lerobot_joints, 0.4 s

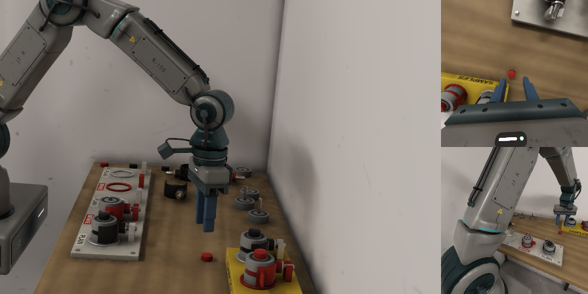R joints 16 29 -2 97 1 53 -38, 561 -164 78, 1 0 -100, -32 95 -1, 36. Torso joints 463. Camera 534 -1403 543, 4 97 -24, 100 -2 8
{"j1.pos": 16.4, "j2.pos": 29.3, "j3.pos": -2.3, "j4.pos": 96.8, "j5.pos": 1.4, "j6.pos": 53.2, "j7.pos": -37.9, "grip.pos": 33, "t1.pos": 463.2}

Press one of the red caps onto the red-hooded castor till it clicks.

{"j1.pos": 16.8, "j2.pos": 35.0, "j3.pos": -2.2, "j4.pos": 96.6, "j5.pos": 1.7, "j6.pos": 47.8, "j7.pos": -37.9, "grip.pos": 33, "t1.pos": 463.3}
